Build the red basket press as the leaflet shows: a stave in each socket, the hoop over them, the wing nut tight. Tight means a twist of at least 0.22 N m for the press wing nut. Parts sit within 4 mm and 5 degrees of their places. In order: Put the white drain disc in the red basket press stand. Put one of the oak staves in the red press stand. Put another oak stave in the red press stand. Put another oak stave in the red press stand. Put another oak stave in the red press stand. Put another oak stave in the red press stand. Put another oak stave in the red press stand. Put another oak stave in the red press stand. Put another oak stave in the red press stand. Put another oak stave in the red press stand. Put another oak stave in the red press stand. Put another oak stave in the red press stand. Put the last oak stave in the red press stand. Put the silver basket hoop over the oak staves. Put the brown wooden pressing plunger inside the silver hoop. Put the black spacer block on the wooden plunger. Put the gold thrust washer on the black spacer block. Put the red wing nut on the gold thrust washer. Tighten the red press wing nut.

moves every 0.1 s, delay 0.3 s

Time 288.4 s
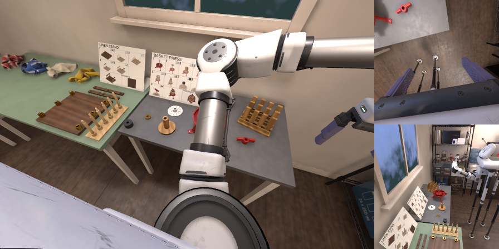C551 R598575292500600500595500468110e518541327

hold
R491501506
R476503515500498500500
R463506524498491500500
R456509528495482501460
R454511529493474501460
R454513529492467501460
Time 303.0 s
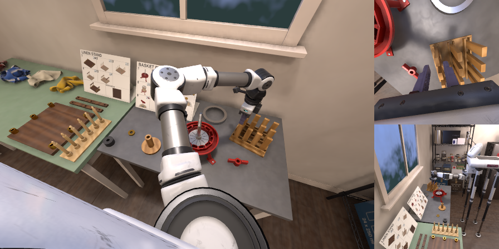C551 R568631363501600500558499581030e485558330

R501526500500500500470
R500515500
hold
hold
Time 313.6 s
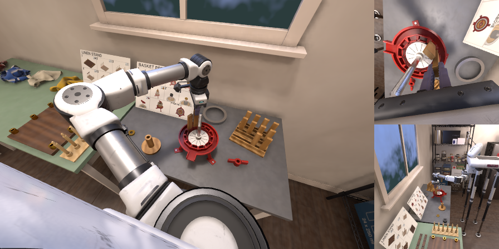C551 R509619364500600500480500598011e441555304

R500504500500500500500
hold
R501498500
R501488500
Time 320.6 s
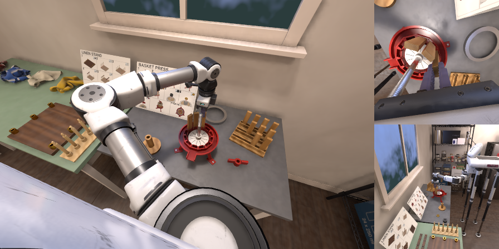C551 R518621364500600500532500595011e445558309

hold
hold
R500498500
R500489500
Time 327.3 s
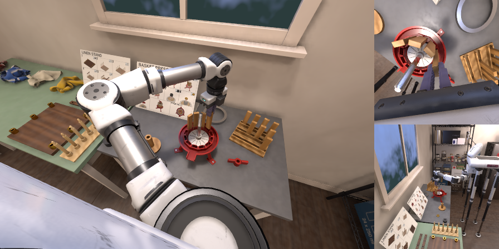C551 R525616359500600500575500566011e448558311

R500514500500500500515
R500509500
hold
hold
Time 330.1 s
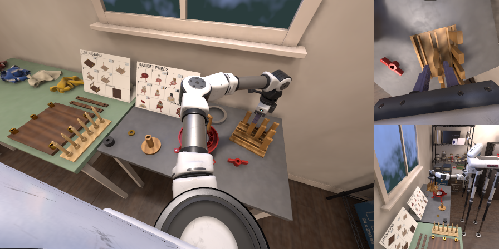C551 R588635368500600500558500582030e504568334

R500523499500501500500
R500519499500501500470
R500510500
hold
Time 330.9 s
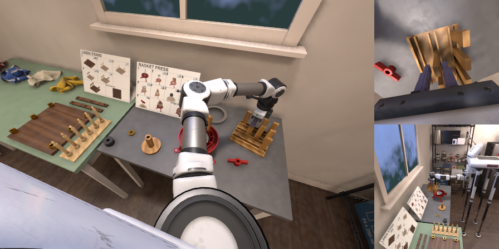C551 R588643368500600500559500580019e504572334

R500487500
R498474499
R488468497500503500500
R476468493500507500500
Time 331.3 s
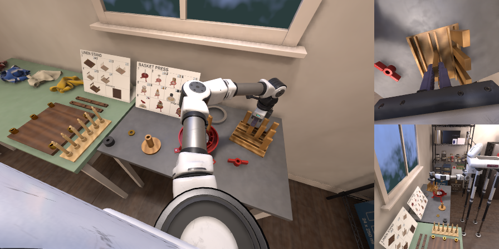C551 R588643368500600500559500580011e504572334

R463470490499513500500
R455471488499518500500
R450474487499521500500
R449476486499522500500
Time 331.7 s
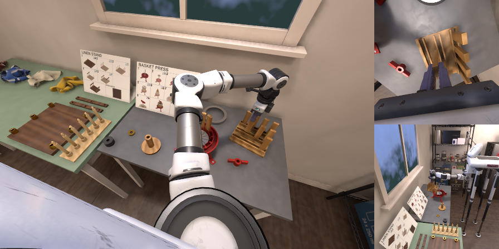C551 R581630366500600501564499576011e499566334

R448477486499521500500e450493483
R447478486500521501500
R446480486500521501500
R447483486499521501500
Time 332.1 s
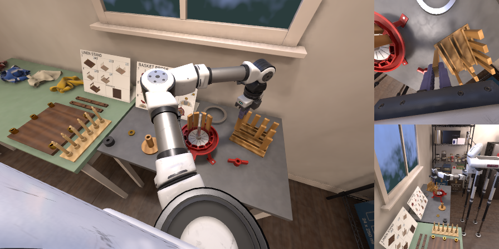C551 R558619360500600500586499552011e473559327

R450488487499517500500
R455494488499513500500
R470505492500507500500
R486513496
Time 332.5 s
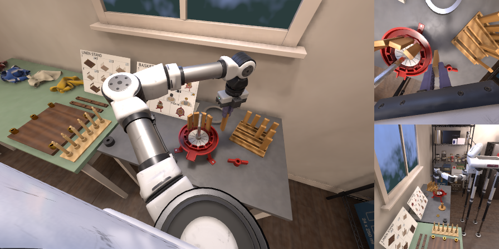C551 R540612354500600500596500528011e459557319

R496512499
hold
hold
hold
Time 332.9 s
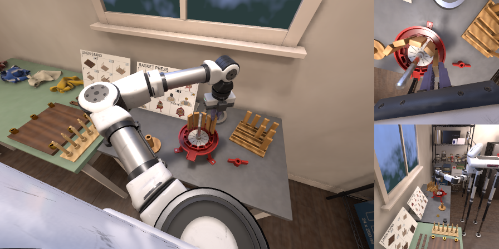C551 R529615351500600500598500520011e448559312

R500505500
R500510500
R499512500
R499512500
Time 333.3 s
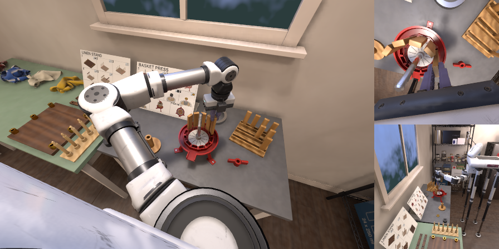C551 R529615352500600500598500520011e447559312

R500513500
R500514500500500500515
R500510500
hold
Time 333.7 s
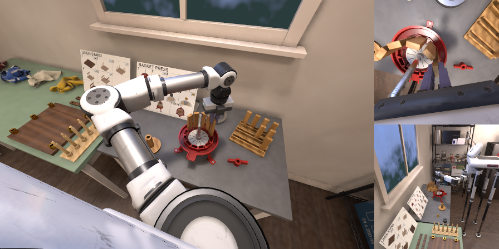C551 R529620351500600500598500520011e447561312

hold
hold
hold
R500497500
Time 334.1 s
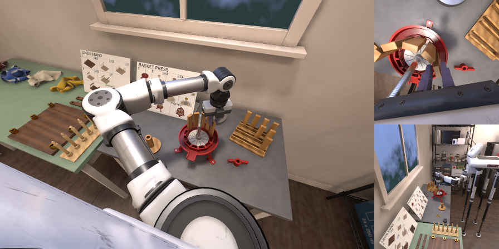C551 R529623352500600500598500520025e447563312

R501485501
R504473502
R516474507500496500500
R531485512500491500504
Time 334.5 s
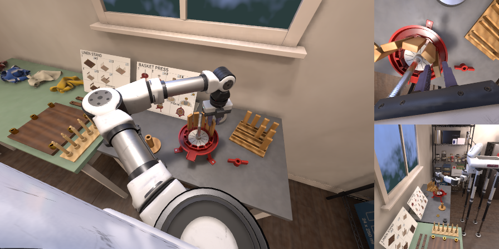C551 R529623351500600500598500520026e447563312

R542498518500486500500
R548508521500483500500
R549514523500482500500
R549517523500481500500
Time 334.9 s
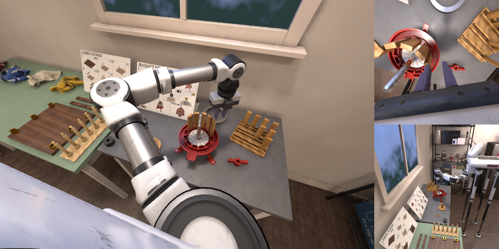C551 R537614355500600500596500528026e453559316

R548519524500481500500
R547520525501481500500
R545521527501481500500
R544522528501481500500
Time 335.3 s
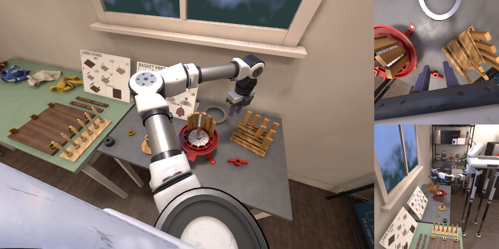C551 R557619364500600499585501552030e472560327

R543522530501482499500
R539522532501483499500
R530518530501489500500
R520514525501495500500
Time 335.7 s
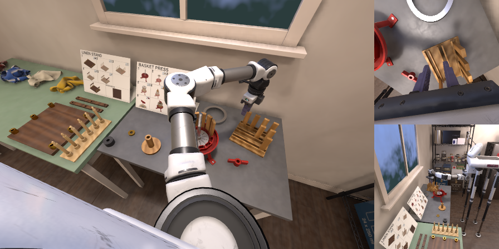C551 R575628375499600499569501573030e493564333

R510507515
R502503507
hold
hold
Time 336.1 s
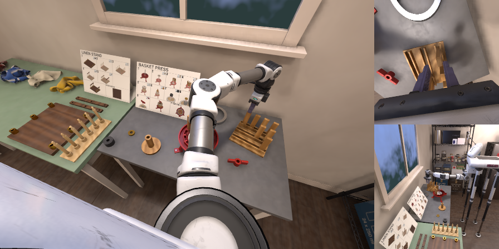C551 R586635386500600499558501581030e512570334

hold
R500500500
R500505500
R500514500
R501521499
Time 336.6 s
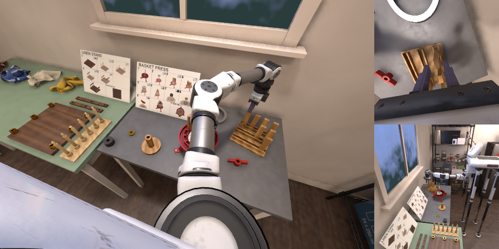C551 R586635387500600500558500581030e513571334

R501521499
R500515499500500500470
R500507500
hold
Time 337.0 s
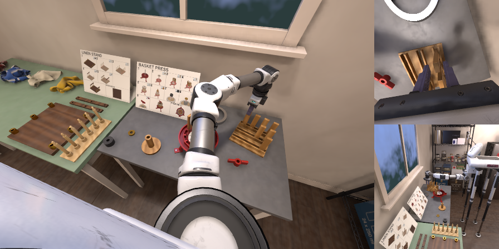C551 R587641387500600500558500581030e514573334

hold
R500500500
hold
hold
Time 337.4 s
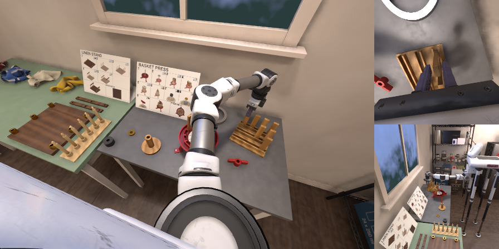C551 R587644387500600500558500581018e514575334

hold
R500493500
R500480500
R495470496500502500500
R487469487500505500500
R477472478500512500500
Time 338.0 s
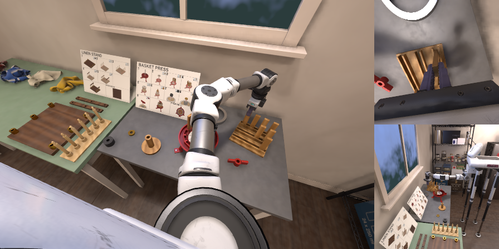C551 R587643387500600500558500581011e514575334

R469474471500522500500
R464475466499528500500
R461476463499530500500
R460478463499531501500
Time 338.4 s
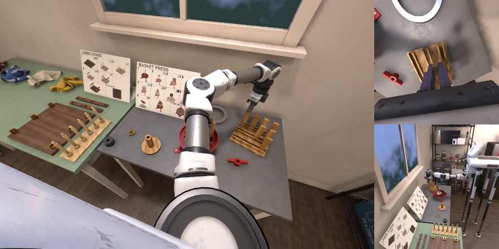C551 R582631382500600501565499576011e505568334

R459480463499531501500
R458481464499531501500
R457482465499531500500
R456484466499531500500
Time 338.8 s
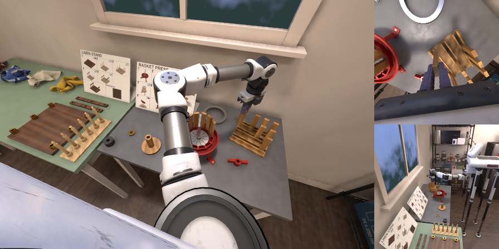C551 R567621368500600501590499544011e484561331

R454486467499531500500e453501475
R453490470499528501500e454505473
R452495475499523501500
R460503483499516501500
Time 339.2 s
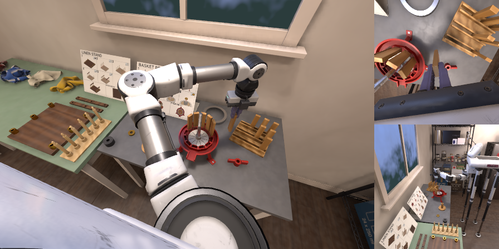C551 R550614354501600501600499502011e464558323

R474511492
R488513499499502500500
R496508501
hold
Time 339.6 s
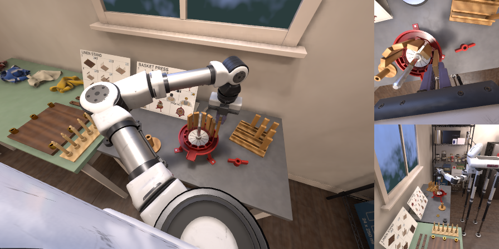C551 R531611343500600501595500470011e447560311

hold
R500504500
R500509500
R500512500
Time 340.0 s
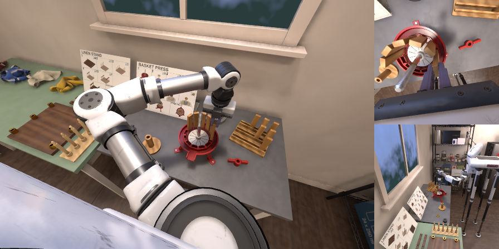C551 R528615343500600500595500468011e444562309

R500513500
R500514500
R500513500500500500515
R500509500
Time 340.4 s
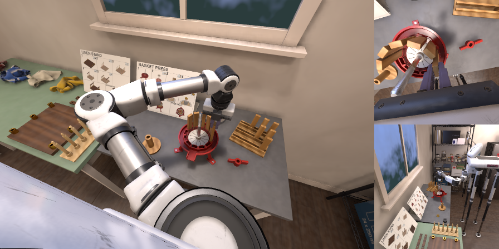C551 R528618343500600500595500468011e444563309

hold
R500501500
hold
hold
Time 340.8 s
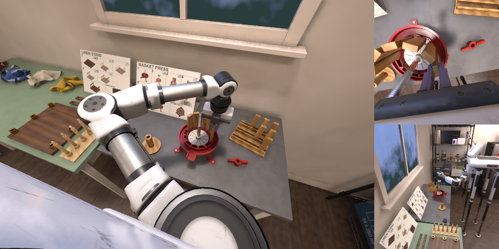C551 R528623343500600500595500468016e444566310

R500497500
R501485500
R505473501500499500500
R519474505500492500500
R535483509500484500504
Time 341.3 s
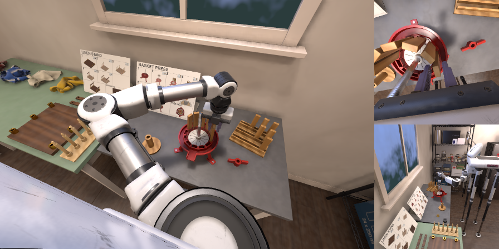C551 R528623343500600500595500468026e444566310

R548496512500477500500
R554504513500472500500
R556510514500469500500
R556512514500468500500
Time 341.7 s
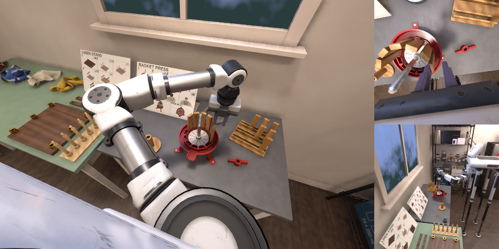C551 R535613345500600500598500479026e451560314

R555516513501468500500
R554517513501468500500
R554519513501468499500
R553521514501468499500
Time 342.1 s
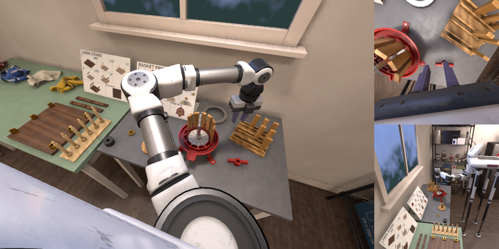C551 R558616351500600499598501520030e471558326

R552524513501468499500
R549525513500470500500
R540524510500480500500
R528522507
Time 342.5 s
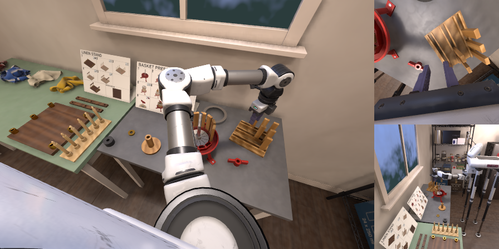C551 R580624356500600500579500561030e493561332

R514514504501498499500
R504506502
hold
hold
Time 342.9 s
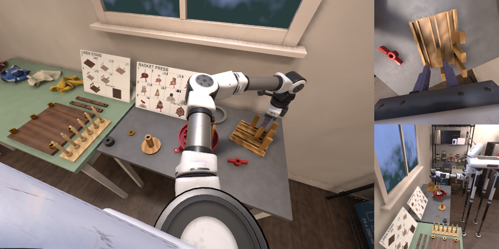C551 R596633360499600499558501581030e510566334

R500510501
R500519501
R500523501
R500519501
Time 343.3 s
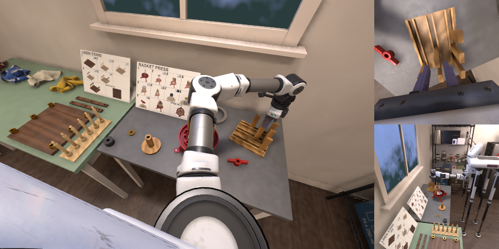C551 R597634361500600500558500582030e511567334

R500511500
hold
hold
R499500500500500500470
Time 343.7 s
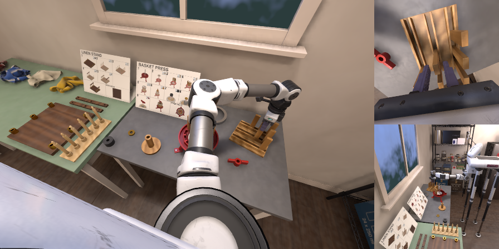C551 R598642361500600500558500582030e512571334

hold
hold
hold
hold
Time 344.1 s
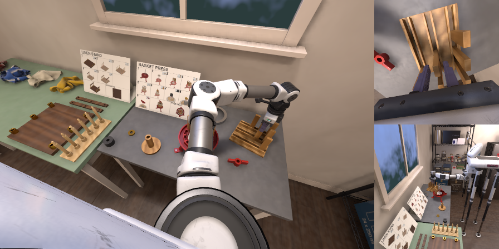C551 R597643361500600500558500582030e512572334

hold
R500498500
R500487500
R499476499
R494474491
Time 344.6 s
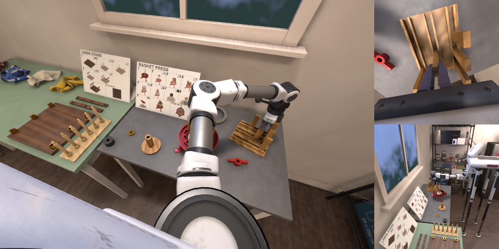C551 R597643361500600500558500582011e512572334

R486478481500502500500
R474481473500508500500
R464481470500514500500
R457482470499517500500
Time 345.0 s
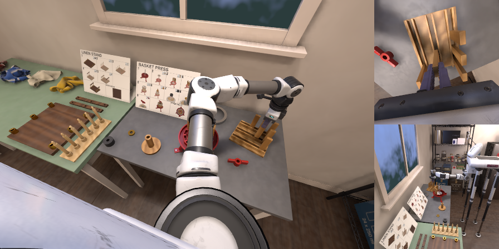C551 R597636360500600500558500582011e510568334

R454483472499519501500
R453484475499519501500
R451485477499519501500
R450485480499520500500
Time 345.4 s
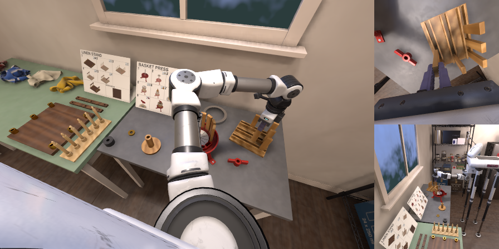C551 R584628348501600501570499571011e494561333

R449485482499520500500
R448486485499520500500
R447487487500519501500
R446487490500519501500
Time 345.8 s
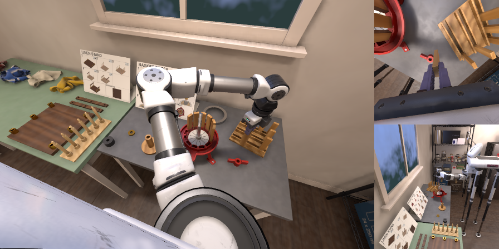C551 R564622339500600501587499550011e474557327

R446487493499520500500
R446489497499520500500
R445490501500520500500
R446491507500519501500
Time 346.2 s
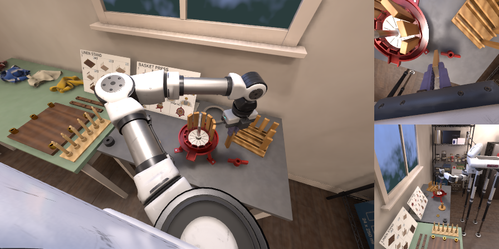C551 R540616332500600501598500521011e448557312

R447492513500519501500
R450495522500519501500
R455497530500519500500
R463501538500515500500
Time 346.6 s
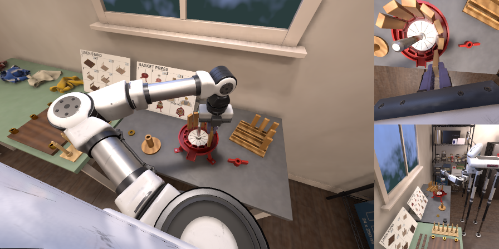C551 R520612333500600501600500497011e436559299

R472504541500509501500
R484510534500504501500
R492513522
R498510510
